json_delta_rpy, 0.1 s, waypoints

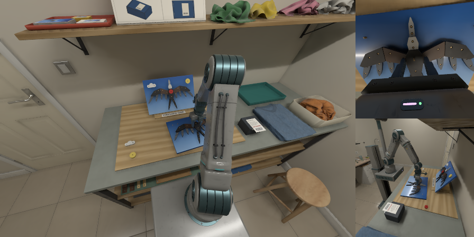R 503 -140 885, -1 0 -100, 7 -100 -1, 49. Base. Head -14 47. Camera 1 130 1543, 66 -17 -73, -25 -97 0

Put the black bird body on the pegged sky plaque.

{"arm": {"position": {"x": 0.0, "y": 0.0, "z": 2.0}, "rotation": {"roll": 0.0, "pitch": 0.1, "yaw": 0.6}, "grip": 0.41}, "base": {"forward": -0.2, "left": 0.0, "turn_left": 0.0}, "head": {"pan": 0.1, "tilt": 0.0}}
